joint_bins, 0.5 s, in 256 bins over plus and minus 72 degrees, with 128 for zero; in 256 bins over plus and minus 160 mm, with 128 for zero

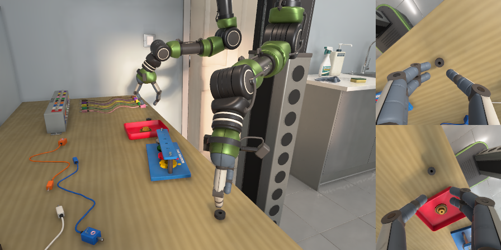R joints -2 -19 106 -20 -55 -145, 383 -238 108, -5 3 -100, -89 44 6, 44, tips 0 -31 145, 12 30 147, -12 30 146. L joints 31 -6 87 -15 -47 -154, 403 440 65, -3 -4 -100, 63 77 -5, 30, tips 0 24 146, 12 -23 147, -12 -23 147. Torso joints 835. Base. Camera 649 807 374, -38 -86 -33, -92 40 2

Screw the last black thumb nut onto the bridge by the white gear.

136 132 107 128 146 127 89 128 128 128 128 128 128 128 128 128 128 129 122 127 133 130 60 128 128 128 128 128 128 128 128 128 128 128 128 128
